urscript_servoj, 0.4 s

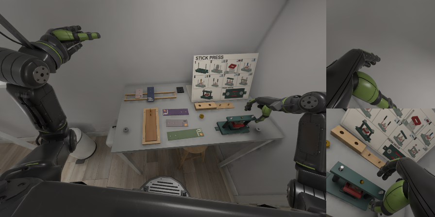R joints 18 41 15 109 49 -96 -6, 460 -404 140, -1 -1 -100, 98 18 -1, 57, tips 15 10 125, 24 83 125, 6 82 126, -10 41 61, -22 40 54. L joints 39 35 8 137 25 -88 111, 492 300 457, 85 -53 -5, -53 -85 4, 96, tips 15 12 123, 21 -106 124, 4 -106 125, -13 -107 122, -28 -104 102. Torso joints 463. Base. Camera 99 8 576, 63 6 -77, 10 -100 0
servoj([0.3127, 0.7140, 0.2626, 1.9019, 0.8599, -1.6676, -0.1117]) # right
rq_move(103) # right
set_thumb([0.015, 0.010, 0.125]) # right
set_index([0.024, 0.083, 0.125]) # right
set_middle([0.006, 0.082, 0.126]) # right
set_ring([-0.010, 0.041, 0.061]) # right
set_little([-0.022, 0.040, 0.054]) # right
servoj([0.6736, 0.6143, 0.1471, 2.3901, 0.4346, -1.5371, 1.9303]) # left
rq_move(0) # left
set_thumb([0.015, 0.012, 0.123]) # left
set_index([0.021, -0.106, 0.124]) # left
set_middle([0.004, -0.106, 0.125]) # left
set_ring([-0.013, -0.107, 0.122]) # left
set_little([-0.028, -0.104, 0.102]) # left
set_torso([0.463])
set_base([0.000, 0.000, 0.0000])

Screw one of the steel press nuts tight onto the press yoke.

servoj([0.2684, 0.7987, 0.3889, 1.6295, 0.9614, -1.5594, -0.3712]) # right
rq_move(97) # right
set_thumb([0.015, 0.009, 0.124]) # right
set_middle([0.006, 0.084, 0.125]) # right
set_ring([-0.010, 0.040, 0.066]) # right
set_little([-0.021, 0.040, 0.058]) # right
servoj([0.6739, 0.6147, 0.1469, 2.3892, 0.4346, -1.5365, 1.9302]) # left
set_base([0.000, 0.000, 0.0002])
